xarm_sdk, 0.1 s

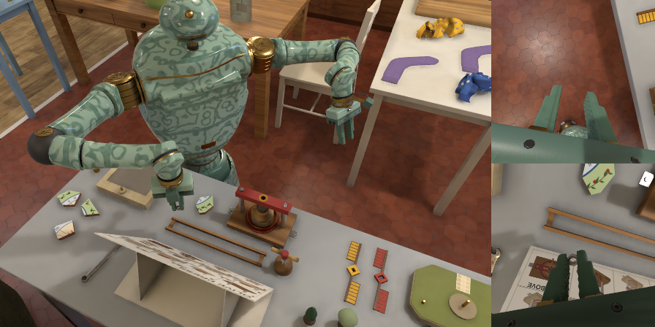R 452 -206 149, -1 0 -100, 33 94 0, 12. L 473 373 202, 34 8 -94, 22 -98 0, 30. Base. Camera 1106 -293 1008, -61 29 -73, 44 90 -1
right.set_servo_cartesian([451.5, -206.5, 148.9, -180.0, -0.3, 160.7])
right.set_gripper_position(92)
left.set_servo_cartesian([473.3, 372.8, 201.9, -179.9, -20.3, 12.4])
left.set_gripper_position(232)
base.move(0.0, 0.0, 0.0)

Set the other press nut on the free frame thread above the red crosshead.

right.set_servo_cartesian([474.3, -188.4, 171.1, -180.0, -0.1, 184.4])
right.set_gripper_position(3)
